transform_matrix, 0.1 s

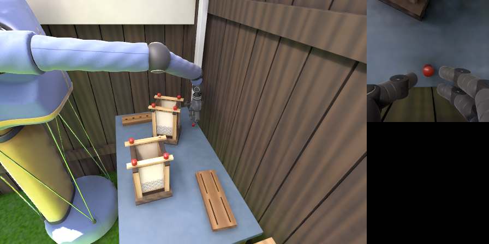R 915 95 841, -1 2 -100, -2 100 2, 32, tips 0 -28 177, 15 27 178, -15 26 178. Base. Camera 574 -945 1626, 19 78 -60, 98 -21 5
matrix: -1.000 -0.019 -0.010 0.915 -0.019 1.000 0.017 0.095 0.009 0.017 -1.000 0.841; gripper: 0.032; thumb: 0.000 -0.028 0.177; index: 0.015 0.027 0.178; middle: -0.015 0.026 0.178
base: 0.000 0.000 0.000

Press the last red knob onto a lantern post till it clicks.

matrix: -1.000 -0.019 -0.004 0.916 -0.019 1.000 0.017 0.094 0.004 0.017 -1.000 0.841
base: 0.000 0.000 -0.001
